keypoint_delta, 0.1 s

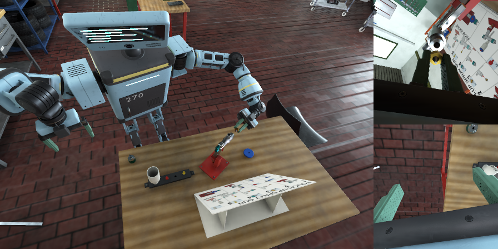R -390 552 357, 0 100 0, 85 0 52, 110. L 299 744 576, -69 0 -73, 63 49 -60, 18. Base. Camera 907, 3 78 62, 100 -3 0

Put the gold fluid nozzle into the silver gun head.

R500500500 L495501495489492510511509489 B500500500
